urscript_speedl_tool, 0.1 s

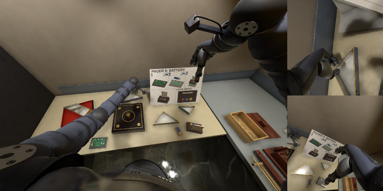R 210 231 332, 0 100 0, 19 0 98, 96, tips 15 -12 123, 21 106 124, 4 106 125, -13 107 122, -28 104 102. L -92 640 582, -44 90 5, -50 -20 -85, 15, tips 15 -32 125, 23 -62 125, 6 -61 125, -10 -40 66, -22 -39 60. Base. Camera 678, 0 76 65, 100 0 0

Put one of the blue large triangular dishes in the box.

speedl(in_tool([0.000, 0.000, 0.000, 0.00, 0.00, 0.00]), a=5) # right
rq_move(0) # right
set_thumb([0.000, 0.000, 0.000]) # right
set_index([0.000, 0.000, 0.000]) # right
set_middle([0.000, 0.000, 0.000]) # right
set_ring([0.000, 0.000, 0.000]) # right
set_little([0.000, 0.000, 0.000]) # right
speedl(in_tool([0.013, -0.008, 0.036, 0.00, 0.00, 0.00]), a=5) # left
rq_move(243) # left
set_thumb([0.000, -0.014, 0.000]) # left
set_index([0.000, 0.020, -0.003]) # left
set_middle([0.000, 0.013, 0.000]) # left
set_ring([0.000, 0.000, 0.000]) # left
set_little([0.000, 0.000, 0.000]) # left
set_base([0.000, 0.000, 0.00])
